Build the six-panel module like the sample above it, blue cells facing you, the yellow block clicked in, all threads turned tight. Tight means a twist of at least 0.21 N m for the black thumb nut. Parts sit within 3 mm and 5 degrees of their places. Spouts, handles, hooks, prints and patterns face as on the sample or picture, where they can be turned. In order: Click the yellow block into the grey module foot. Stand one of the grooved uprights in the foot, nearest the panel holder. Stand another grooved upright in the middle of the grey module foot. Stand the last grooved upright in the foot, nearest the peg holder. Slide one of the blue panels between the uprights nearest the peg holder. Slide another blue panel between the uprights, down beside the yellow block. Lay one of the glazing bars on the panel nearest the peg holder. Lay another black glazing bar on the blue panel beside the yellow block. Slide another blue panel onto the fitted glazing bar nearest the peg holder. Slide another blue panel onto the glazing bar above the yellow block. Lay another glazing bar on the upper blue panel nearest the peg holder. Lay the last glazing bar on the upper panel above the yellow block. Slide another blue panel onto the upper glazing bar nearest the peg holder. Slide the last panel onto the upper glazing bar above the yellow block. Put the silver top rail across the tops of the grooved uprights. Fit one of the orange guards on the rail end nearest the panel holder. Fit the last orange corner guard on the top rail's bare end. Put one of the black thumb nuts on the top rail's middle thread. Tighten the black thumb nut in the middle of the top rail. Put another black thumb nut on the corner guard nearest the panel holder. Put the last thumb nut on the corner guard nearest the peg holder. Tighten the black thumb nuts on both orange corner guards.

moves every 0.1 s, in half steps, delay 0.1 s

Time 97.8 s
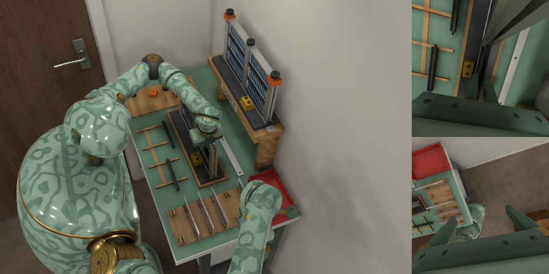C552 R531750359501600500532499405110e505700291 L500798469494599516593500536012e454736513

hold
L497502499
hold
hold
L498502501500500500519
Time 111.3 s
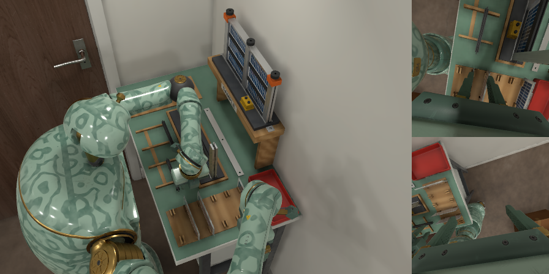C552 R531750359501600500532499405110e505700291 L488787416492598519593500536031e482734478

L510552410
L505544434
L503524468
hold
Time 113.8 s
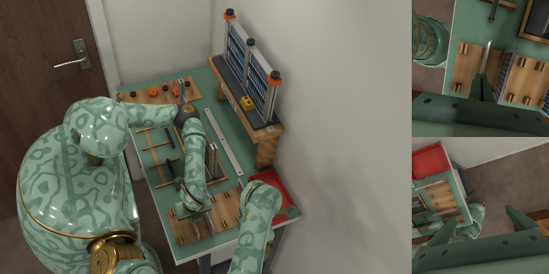C552 R531750359501600500532499405110e505700291 L489802403493598518593500536003e485743465

L501424552
L503424569
L503424575
L501424576
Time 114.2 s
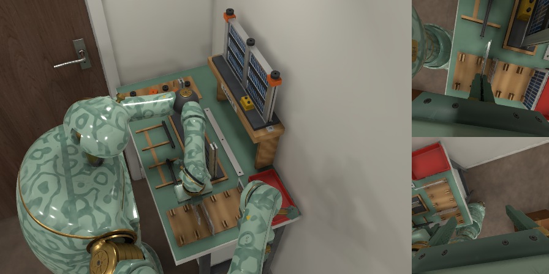C552 R531750359501600500532499405110e505700291 L490787414493598517593500536003e482732478

L501424576
L502424578
L504424577
L503424575502500499500
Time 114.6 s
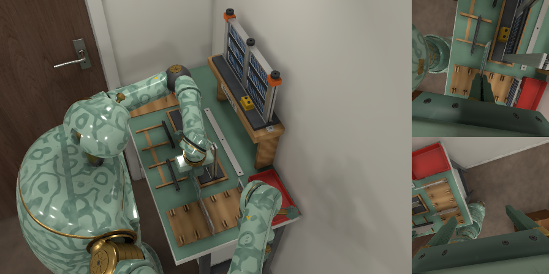C552 R531750359501600500532499405110e505700291 L491771430493598517593500536003e474720492

L503424575
L504426577
L507428580
L515444581
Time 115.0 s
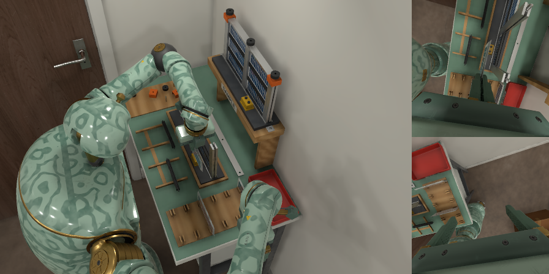C552 R531750359501600500532499405110e505700291 L492755446493598517593500536003e462708502

L527462584
L535482583
L539502577
L530510557
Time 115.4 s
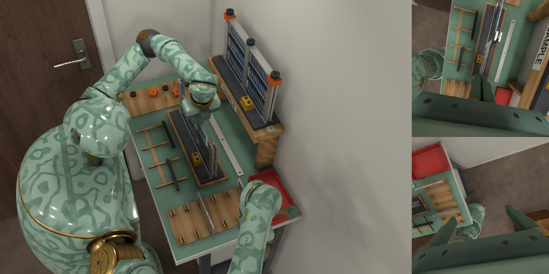C552 R531750359501600500532499405110e505700291 L498748464493598517593500536003e454704508

L515508528
hold
hold
hold
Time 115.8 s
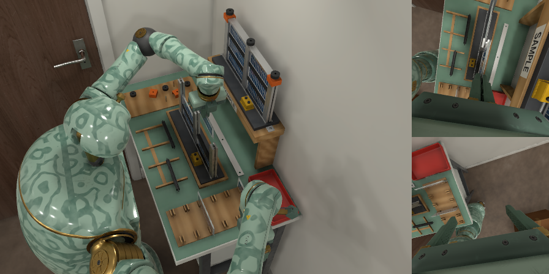C552 R531750359501600500532499405110e505700291 L501750469493598518593500536003e453704509

hold
L499506498
L499514498
L499522498
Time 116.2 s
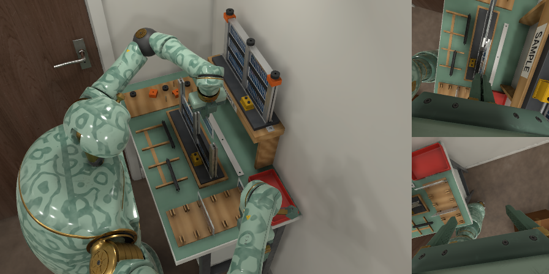C552 R531750359501600500532499405110e505700291 L501751469493598518593500536003e453705509

L499528498
L499526498
L499520498
L497512499
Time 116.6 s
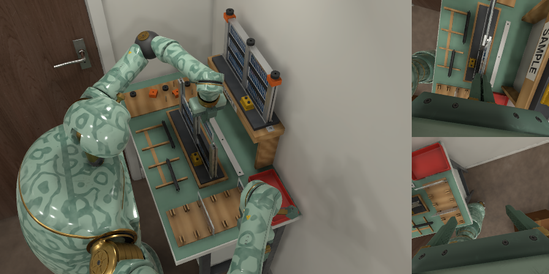C552 R531750359501600500532499405110e505700291 L501757469493598518593500536003e454709510

L498506501
L498502501
hold
hold
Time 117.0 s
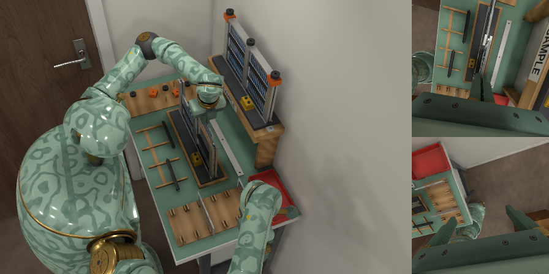C552 R531750359501600500532499405110e505700291 L500758469493598518593500536003e454710510

hold
L499516498
L499536498
L500562500
L500578500
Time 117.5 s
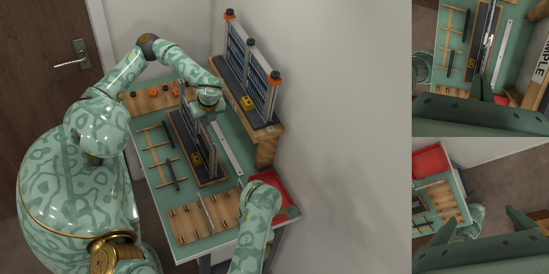C552 R531750359501600500532499405110e505700291 L501763469493598518593500536003e455714511

L498586501
L498584501
L498568501
L497546499
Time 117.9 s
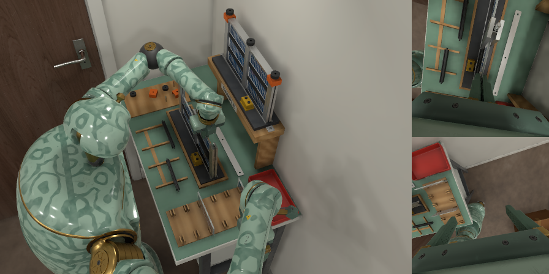C552 R531750359501600500532499405110e505700291 L500781469493598518593500536003e456725512

L497526499
L500512500
L500504500
hold
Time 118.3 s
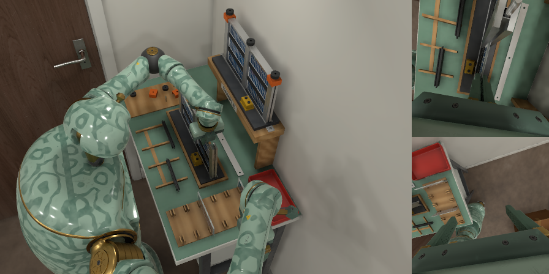C552 R531750359501600500532499405110e505700291 L500787469493598518593500536003e456727512

hold
L500500500500500500521
hold
hold
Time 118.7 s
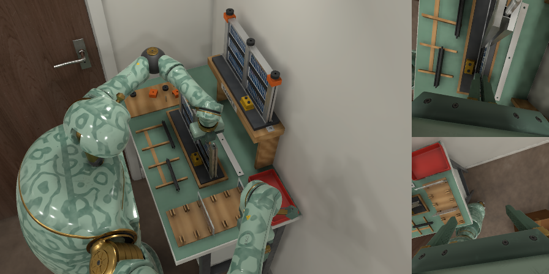C552 R531750359501600500532499405110e505700291 L500787469493598518593500536024e456727512

hold
L497488499
L497468499
L500440500
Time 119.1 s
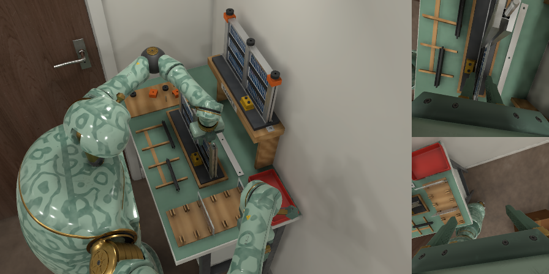C552 R531750359501600500532499405110e505700291 L500784469493598518593500536024e456725512

L500414500
L497400499
L493398499
L477414504
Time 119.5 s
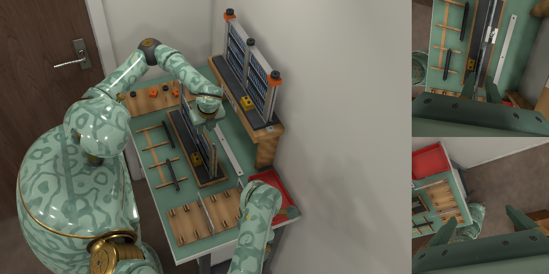C552 R531750359501600500532499405110e505700291 L500764469493598518593500536024e454714511

L453438508
L432474515
L422508522498500501500
L429538532
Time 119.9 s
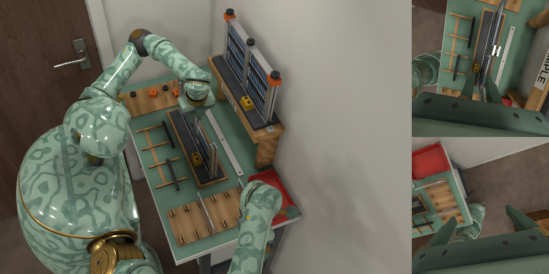C552 R531750359501600500532499405110e505700291 L488757472494598517593500536024e444711517

L442564541
L452580545498500501500
L458586547
L460586549
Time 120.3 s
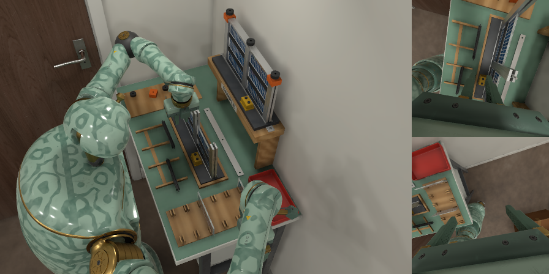C552 R531750359501600500532500405110e505700291 L477773481493598516593500536024e431721524

L460584549
L460584549498500501500
L460584549497500499500
L461584546
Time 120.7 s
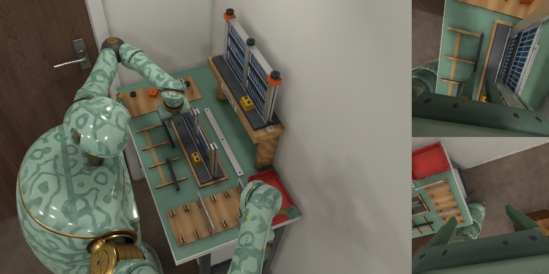C552 R531750359501600500532499405110e505700291 L469791492493599515593501536024e416730527

L465580540
L476562529
L489530514
hold
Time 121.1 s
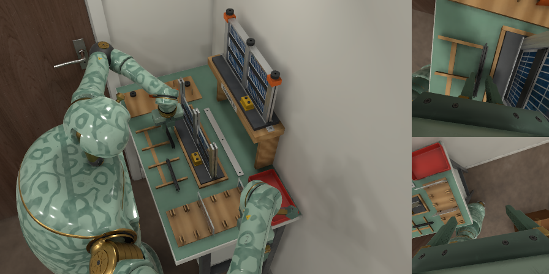C552 R531750359501600500532499405110e505700291 L463804498493599515593501536024e408734528

hold
hold
hold
L499512498
L499524498
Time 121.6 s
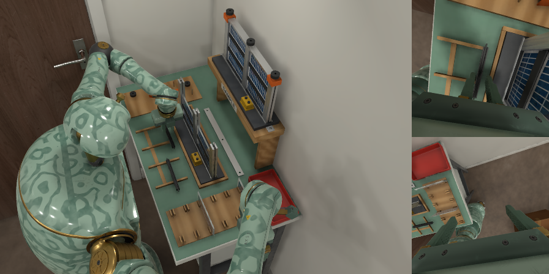C552 R531750359501600500532499405110e505700291 L463805498493599515593501536024e408734528

L500532500
L500532500
L498526501
L497516499
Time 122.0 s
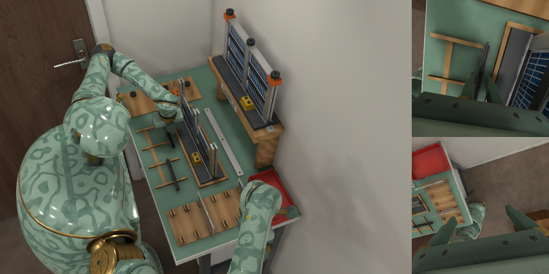C552 R531750359501600500532499405110e505700291 L463812498493599515593501536024e409736527

L500508500
L500502500
hold
L497498499500500500485
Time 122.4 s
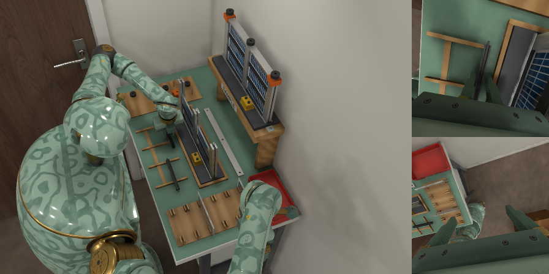C552 R531750359501600500532499405110e505700291 L463813498493599515593501536024e409736527

hold
L500500500
hold
L500494500
L501468502500500500496e495482502
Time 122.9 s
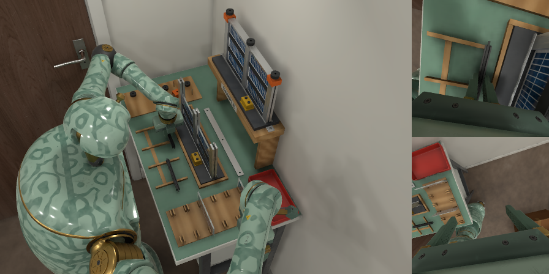C552 R531750359501600500532499405110e505700291 L463813498493599515593501536012e409736527

L505436502
L511412504
L514404507
L516400510
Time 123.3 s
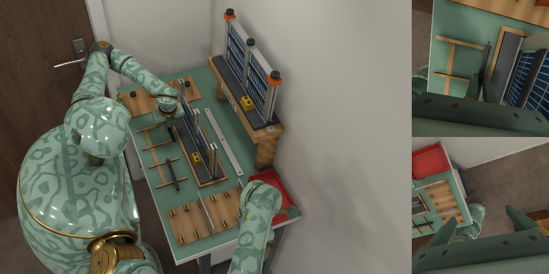C552 R531750359501600500532499405110e505700291 L465799499494599515593500536012e408731528

L516398510
L518398510
L518398510
L518398511
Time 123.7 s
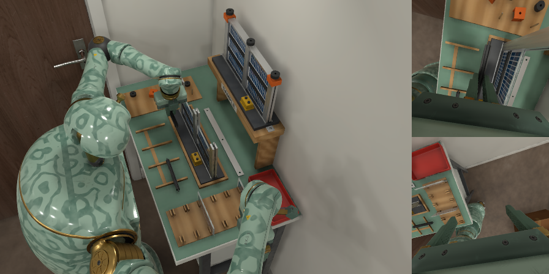C552 R531750359501600500532499405110e505700291 L468780501494599515593500536012e409727528

L521402513
L536420517
L551446521
L562480527e544474491
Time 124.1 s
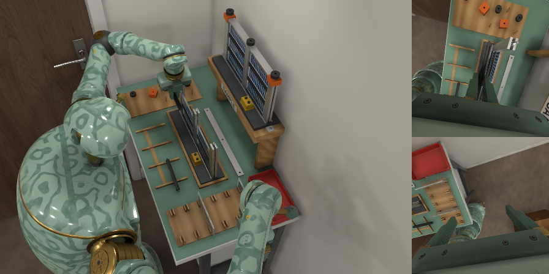C552 R531750359501600500532499405110e505700291 L475759504493599515593501536012e416718527

L561504528
L539508518
hold
hold
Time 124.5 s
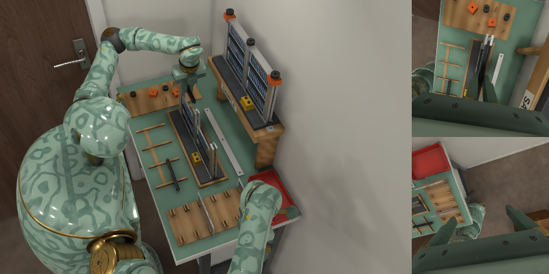C552 R531750359501600500532499405110e505700291 L485759509493599515593501536012e422716525

hold
L500500500
hold
hold
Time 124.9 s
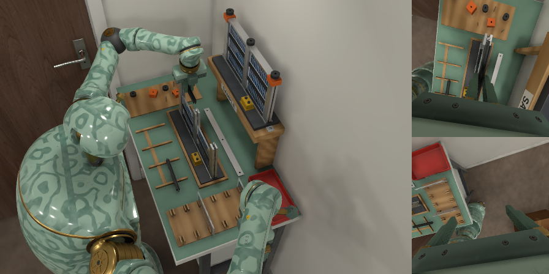C552 R531750359501600500532499405110e505700291 L485759509493599515593501536012e422716525

hold
L497506499
L498516501
L499526503
L499530503
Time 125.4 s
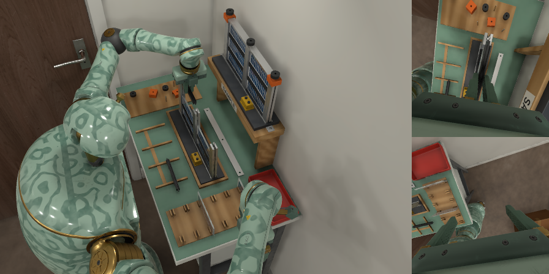C552 R531750359501600500532499405110e505700291 L485761509493599515593501536012e422718526

L498528501
L498520501502500499500
L499512498
L499508498
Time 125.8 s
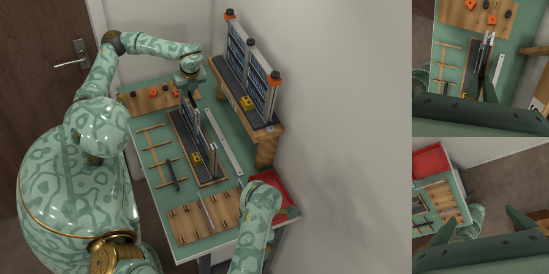C552 R531750359501600500532499405110e505700291 L485767509493599516593501536012e421720526

hold
hold
hold
L500512500
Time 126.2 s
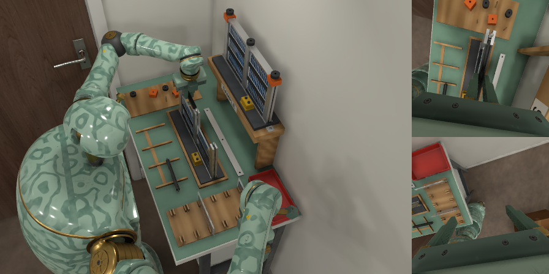C552 R531750359501600500532499405110e505700291 L485768509493599516593500536012e421720526

L500530500
L498552501
L498566501
L497556499
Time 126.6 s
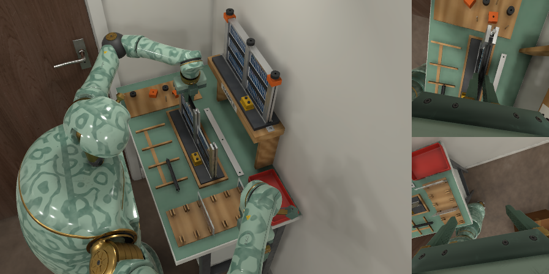C552 R531750359501600500532499405110e505700291 L485776509493598516593501536012e421725527

L499534498
L500516500
L498508501
L498504501
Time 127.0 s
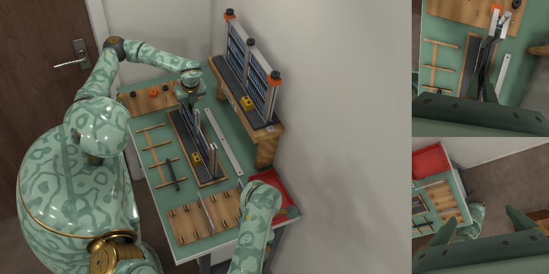C552 R531750359501600500532499405110e505700291 L485783509493599516593500536012e421727527

hold
hold
L498502501501500502527
hold
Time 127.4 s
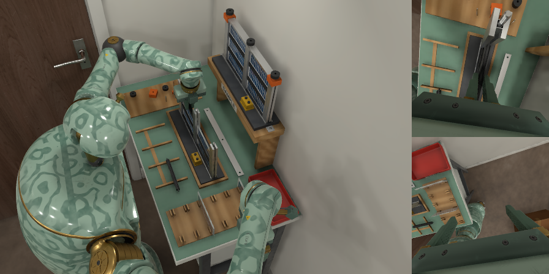C552 R531750359501600500532499405110e505700291 L485783509494599516593500536014e421727527

hold
hold
L499486498
L499466498
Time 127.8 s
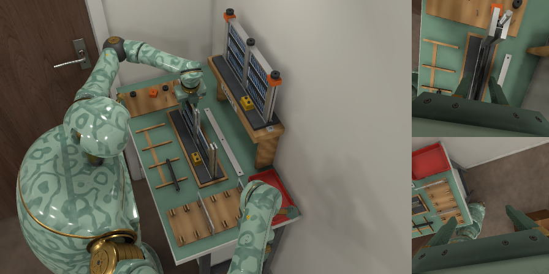C552 R531750359501600500532499405110e505700291 L485783509493598516593501536039e421727527

L500438500
L500410500
L495398494
L488406483
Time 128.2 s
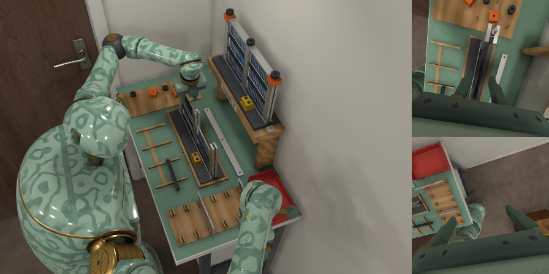C552 R531750359501600500532499405110e505700291 L485768509493599516593501536039e422720526

L477432464
L463466438500502500500
L458500420
L462530416
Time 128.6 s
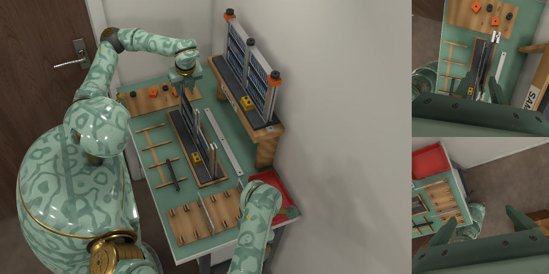C552 R531750359501600500532499405110e505700291 L479757499494599516593500536039e421717526

L472554418
L482572420498502501500e538528496
L489580422e546532495
L490582419
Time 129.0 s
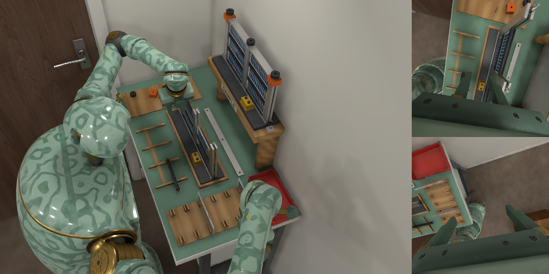C552 R531750359501600500532499405110e505700291 L474768482494598517594500535039e429722525

L490580419
L488582420497502499500
L488582420
L488582420
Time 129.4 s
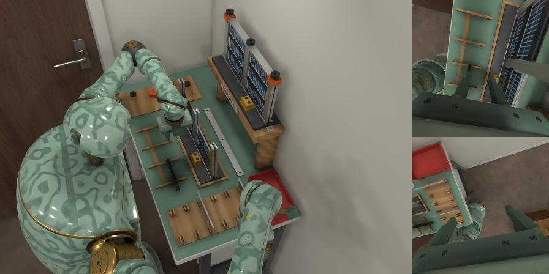C552 R531750359501600500532499405110e505700291 L473783468494598517594500534039e440729521

L491582425
L492580433
L494560452497502499500
L496530476
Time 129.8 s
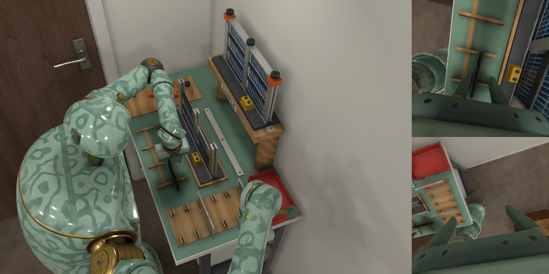C552 R531750359501600500532499405110e505700291 L470802451494599516594500534039e455744511

L497506493497500499500
hold
L500500500
hold
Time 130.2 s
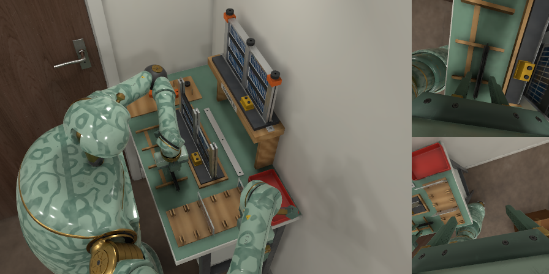C552 R531750359501600500532499405110e505700291 L470804449495599515594500533039e455746511

hold
hold
L501512502
L501524502
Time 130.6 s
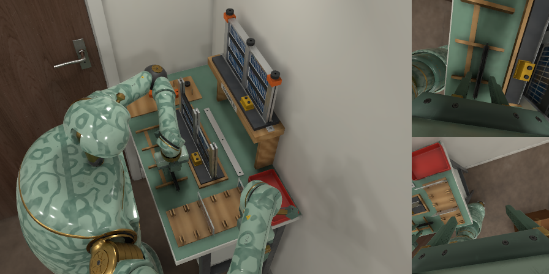C552 R531750359501600500532499405110e505700291 L470805449495599515594500533039e455746511

L500532500
L500532500
L500526500
L498518501
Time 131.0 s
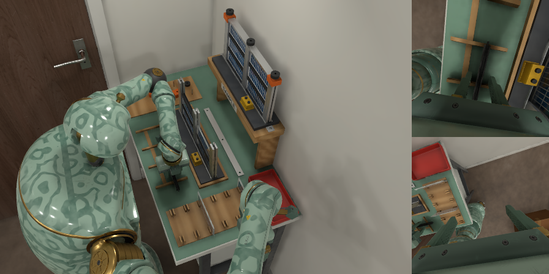C552 R531750359501600500532499405110e505700291 L471812450495599515594500533039e454750511

L500508500500500500500
hold
hold
L497498499500500500470
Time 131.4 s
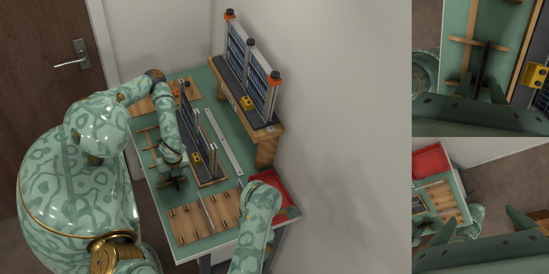C552 R531750359501600500532499405110e505700291 L471813450495599515594500533039e454750510

hold
hold
hold
L500494500
L503466503500500500496
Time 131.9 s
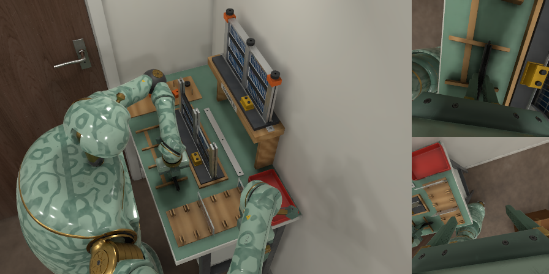C552 R531750359501600500532499405110e505700291 L470813450495599515594500533012e454750510

L510434508
L520414515
L530404522
L533402525501498502500
